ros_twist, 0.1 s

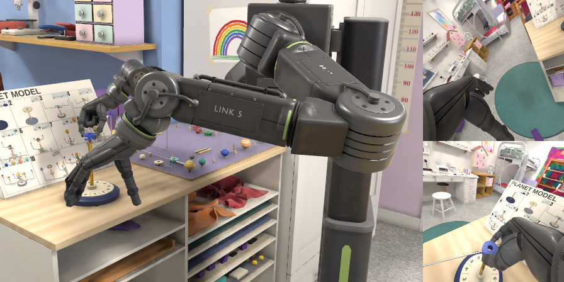R 567 -7 179, 0 45 -89, 100 1 0, 14, tips 14 21 104, 13 57 105, 5 38 53, -8 36 47, -18 35 43. L 287 471 216, 0 0 -100, -99 -17 0, 81, tips 13 10 103, 18 -89 104, 3 -90 105, -11 -90 102, -24 -88 86. Base. Camera -57 1151 525, 23 -93 -27, -97 -25 2

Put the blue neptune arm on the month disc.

right_twist: {linear: {x: 0.006, y: -0.004, z: -0.047}, angular: {x: 0.00, y: 0.00, z: 0.00}}
right_gripper: {position: 0.000}
right_thumb: {thumb_x: 0.000, thumb_y: 0.000, thumb_z: 0.000}
right_index: {index_x: 0.000, index_y: 0.000, index_z: 0.000}
right_middle: {middle_x: 0.000, middle_y: 0.000, middle_z: 0.000}
right_ring: {ring_x: 0.000, ring_y: 0.000, ring_z: 0.000}
right_little: {little_x: 0.000, little_y: 0.000, little_z: 0.000}
left_twist: {linear: {x: 0.000, y: 0.000, z: 0.000}, angular: {x: 0.00, y: 0.00, z: 0.00}}
left_gripper: {position: 0.081}
left_thumb: {thumb_x: 0.000, thumb_y: 0.000, thumb_z: 0.000}
left_index: {index_x: 0.000, index_y: 0.000, index_z: 0.000}
left_middle: {middle_x: 0.000, middle_y: 0.000, middle_z: 0.000}
left_ring: {ring_x: 0.000, ring_y: 0.000, ring_z: 0.000}
left_little: {little_x: 0.000, little_y: 0.000, little_z: 0.000}
cmd_vel: {linear: {x: 0.000, y: 0.000}, angular: {z: 0.00}}
